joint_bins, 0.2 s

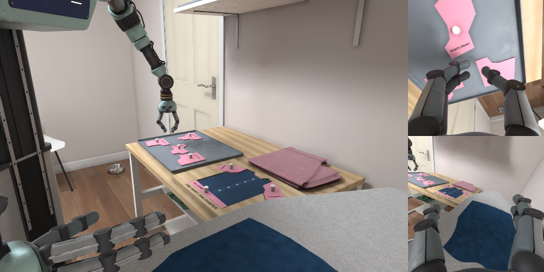R joints -7 37 67 -48 79 138, 427 -308 255, 42 90 -7, 87 -39 29, 126, tips 0 -75 146, 12 74 147, -12 74 147. L joints -59 69 75 94 -28 -9, 106 648 93, 0 2 -100, -94 -35 -1, 20, tips 0 19 146, 12 -18 147, -12 -18 146. Torso joints 917. Base. Camera 606 -556 457, -24 92 -30, 97 25 -1

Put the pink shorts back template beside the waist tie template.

128 128 128 128 128 128 255 128 128 128 128 128 128 128 128 128 120 121 112 169 133 110 41 128 128 128 128 128 128 128 128 128 128 128 128 128
